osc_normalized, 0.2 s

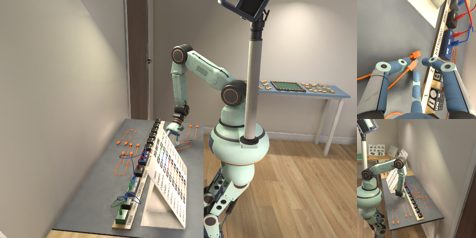R 348 -8 38, 28 66 -70, 95 -9 29, 29, tips 0 -22 147, 19 11 147, -20 12 147. Base. Camera 201 1372 843, 6 -91 -41, -100 -8 4

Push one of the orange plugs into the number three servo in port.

[0.011, 0.000, -0.067, 0.000, 0.000, 0.000, 0.59, 0.000, 0.000, 0.000, 0.000, 0.000, 0.000, 0.000, 0.000, 0.000, 0.000, 0.000, 0.000]
